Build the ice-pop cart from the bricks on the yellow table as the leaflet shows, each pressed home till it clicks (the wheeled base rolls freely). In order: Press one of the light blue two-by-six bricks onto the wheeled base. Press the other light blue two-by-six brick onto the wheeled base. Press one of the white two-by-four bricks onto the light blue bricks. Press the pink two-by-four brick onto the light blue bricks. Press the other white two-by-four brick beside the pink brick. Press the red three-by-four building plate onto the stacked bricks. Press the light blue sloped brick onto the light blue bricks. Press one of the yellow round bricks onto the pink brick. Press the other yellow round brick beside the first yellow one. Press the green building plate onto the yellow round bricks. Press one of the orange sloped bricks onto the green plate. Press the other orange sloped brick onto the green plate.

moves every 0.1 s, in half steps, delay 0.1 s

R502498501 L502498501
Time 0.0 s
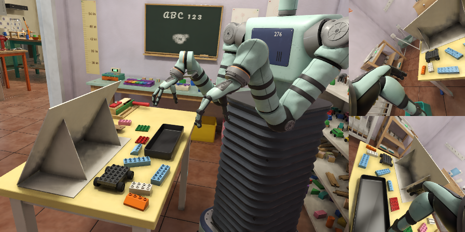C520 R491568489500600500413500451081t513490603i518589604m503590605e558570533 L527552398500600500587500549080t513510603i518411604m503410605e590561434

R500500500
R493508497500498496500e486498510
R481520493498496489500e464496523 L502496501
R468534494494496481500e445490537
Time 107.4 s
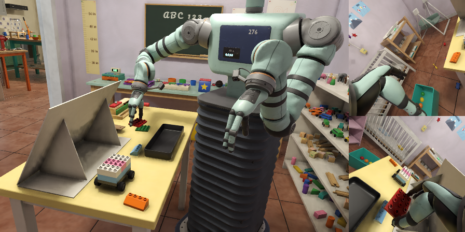C520 R463579457502600500455501411040t512505605i512577607m505538553e464535550 L536552370500600500561500580080t513510603i518411604m503410605e585561424

R492480424500556500500
R492482424500556500500
R492482424498554499500
R492482424498554499500
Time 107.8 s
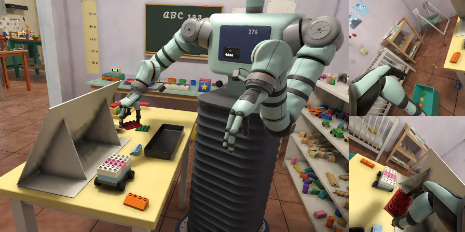C520 R461575441503600498422501437040t512505605i512577607m505538553e468549525 L536552370500600500561500580080t513510603i518411604m503410605e585561424

R492484424499556502500
R493484422499554502500
R493486418499552502500
R491494415499552502500
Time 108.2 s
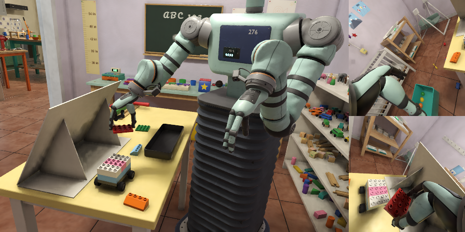C520 R458572423502600495403501475040t512505605i512577607m505538553e478556498 L537552369500600500560500580080t513510603i518411604m503410605e585561424

R491504415499550502500
R494524421499544502500
R495544430499540502500
R495558451497532501500e506464445
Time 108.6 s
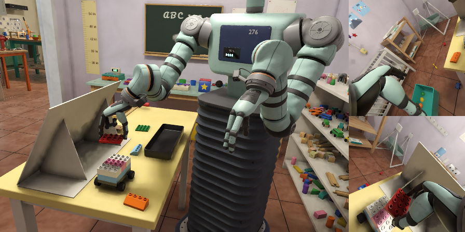C520 R455576405500600496401501512040t512505605i512577607m505538553e486549475 L537552369500600500560500580080t513510603i518411604m503410605e585561424

R497562473497522501500e499476468
R499552491497512501500e500488483
R501538498497504501500
R502518501
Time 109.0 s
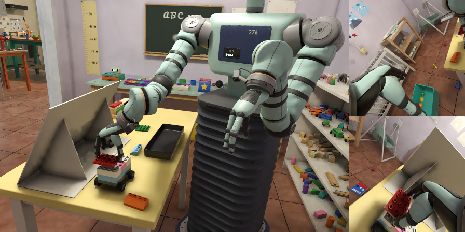C520 R454588400499600495404500527040t512505605i512577607m505538553e487546471 L537552369500600500561500580080t513510603i518411604m503410605e585561424

hold
R501498503
hold
hold
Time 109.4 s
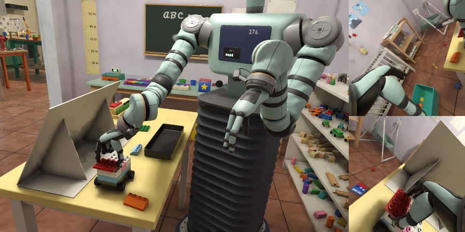C520 R454590400499600494404500526040t512505605i512577607m505538553e487546471 L537552369500600500561500580080t513510603i518411604m503410605e585561424

R503502503
R502506505
R502504505
hold
hold
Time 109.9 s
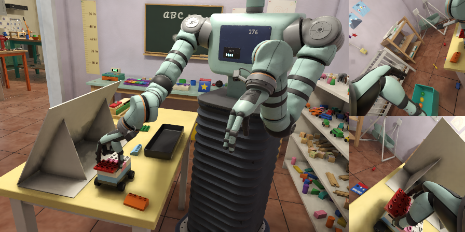C520 R455591400499600494404500526040t512505605i512577607m505538553e487547471 L537552369500600500561500580080t513510603i518411604m503410605e585561424

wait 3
R499498502500498500500
R499500502
R501500503
R501500503
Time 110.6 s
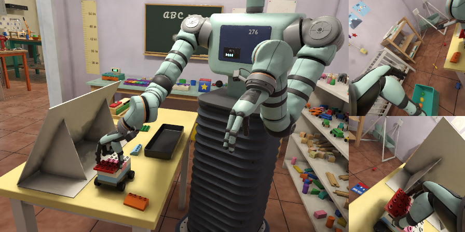C520 R454592400499600494403500526040t512505605i512577607m505538553e486547472 L537552369500600500561500580080t513510603i518411604m503410605e585561424

R501502503
R501502503
hold
hold
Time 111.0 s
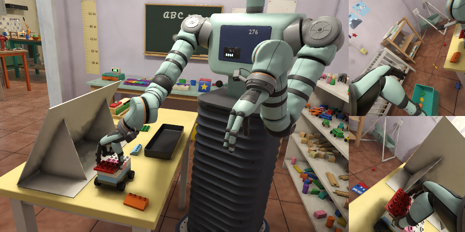C520 R455592400499600494403500526040t512505605i512577607m505538553e486547472 L537552369500600500561500580080t513510603i518411604m503410605e585561424

hold
R502506501t500511499i502489500
R501512503t500516499i502483500
R501514503t500517499i502482500
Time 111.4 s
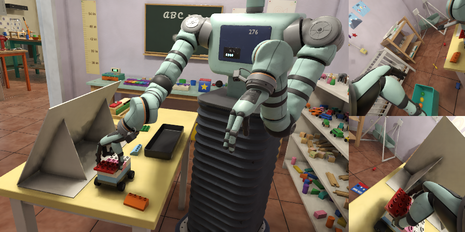C520 R455593400499600494403500526039t513506605i513577606m505538553e486547472 L537552369500600500561500580080t513510603i518411604m503410605e585561424

R501516503t500518498i501481499
R501514503
R501512503
R501512503
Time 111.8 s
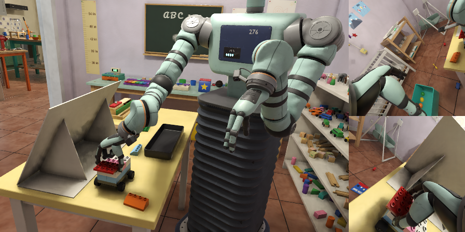C520 R455595400498600494403500526038t512506604i513576606m505538553e487547471 L537552370500600500561500580080t513510603i518411604m503410605e585561424

hold
hold
hold
hold
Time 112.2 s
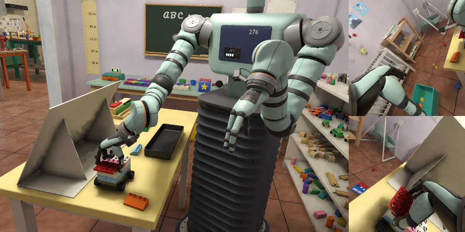C520 R455595400498600494403500526038t512506604i513576606m505538553e487547471 L537552369500600500561500580080t513510603i518411604m503410605e585561424

R501504503t500510500i500489501
R501498503t500501500i500499500
Rt500499500i500501500
Rt500498500i500501500
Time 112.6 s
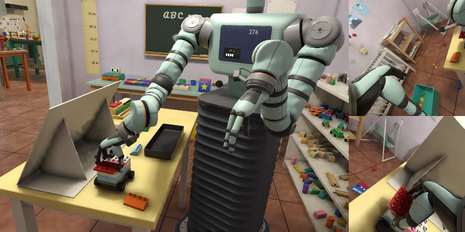C520 R455595400499600494403500526040t512505604i513578606m505538553e487547471 L537552369500600500561500580080t513510603i518411604m503410605e585561424

Rt500498500i500502500
Rt500498500i500502500
Rt500490500i500508499m500499503
R501494503t500488500i500509499m500499506
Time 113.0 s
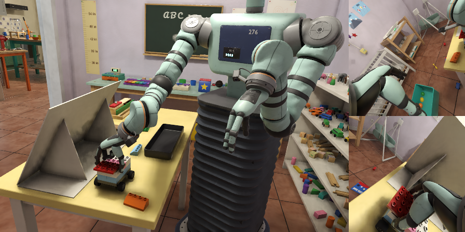C520 R455595400499600494403500526044t512502604i513580606m505538553e487547472 L537552369500600500561500580080t513510603i518411604m503410605e585561424

R501488503i500506499m500499507
R501482503t501496499i500501500m500500506
R502476501m500500504
R501472503m500500503
